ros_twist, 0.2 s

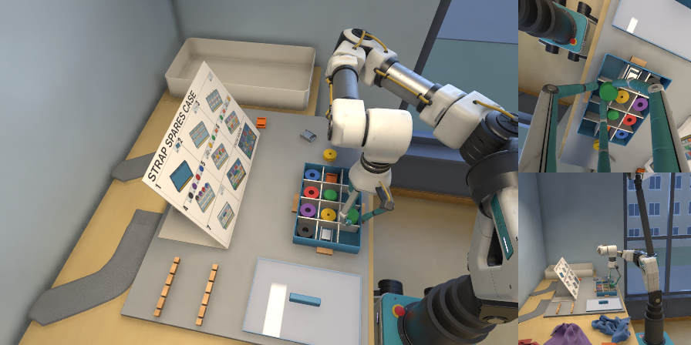R 332 -104 93, 0 -1 -100, 98 -17 0, 35, tips 0 -20 197, 23 10 199, -23 10 199. Base. Camera 464 353 816, 14 -60 -79, -98 -18 -3

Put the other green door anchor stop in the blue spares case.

twist: {linear: {x: -0.011, y: 0.072, z: -0.046}, angular: {x: 0.00, y: 0.00, z: 0.00}}
gripper: {position: 0.020}
thumb: {thumb_x: 0.000, thumb_y: 0.000, thumb_z: 0.000}
index: {index_x: 0.000, index_y: 0.000, index_z: 0.000}
middle: {middle_x: 0.000, middle_y: 0.000, middle_z: 0.000}
cmd_vel: {linear: {x: 0.000, y: 0.000}, angular: {z: 0.00}}
